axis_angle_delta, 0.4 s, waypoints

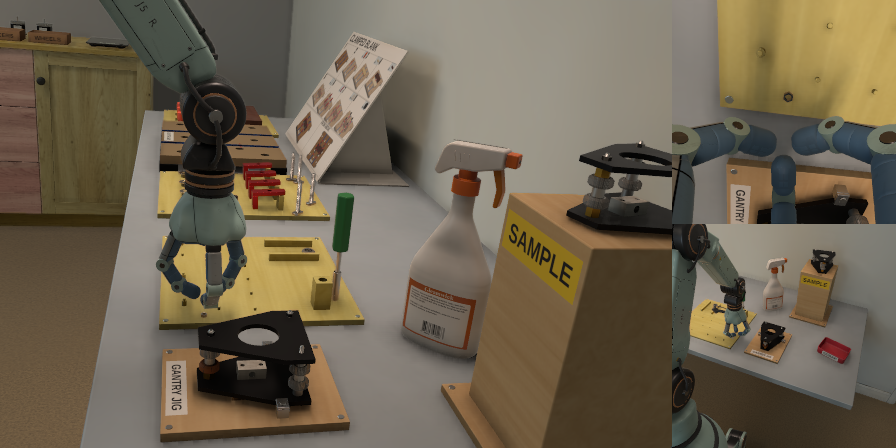R 395 -48 38, 0 0 -100, 84 -54 0, 14, tips 0 -15 132, 13 7 133, -13 7 133. Base. Camera 204 -803 440, 41 84 -34, 91 -40 10

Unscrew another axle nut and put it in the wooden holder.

position: -1.0 -5.1 2.3; rotation: -0.01 0.00 -1.00 47.6; gripper: 1.3; thumb: 0.0 0.0 0.0; index: 0.0 0.1 -0.1; middle: -0.1 0.1 -0.1
base: 0.0 0.0 0.0
